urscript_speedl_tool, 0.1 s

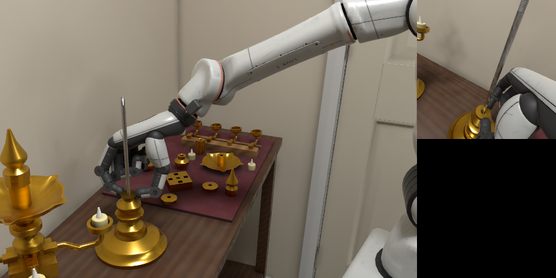R -152 493 783, -13 93 -35, -98 -8 16, 10, tips 23 44 153, 25 86 156, 9 63 89, -14 61 80, -32 59 72. Base. Camera 1345, 1 42 91, 100 -2 0

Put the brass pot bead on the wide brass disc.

speedl(in_tool([0.012, -0.005, -0.002, 0.00, 0.00, 0.00]), a=5)
rq_move(237)
set_thumb([0.010, -0.011, 0.000])
set_index([0.000, 0.021, 0.001])
set_middle([0.000, 0.000, 0.000])
set_ring([0.000, 0.000, 0.000])
set_little([0.000, 0.000, 0.000])
set_base([0.000, 0.000, 0.00])
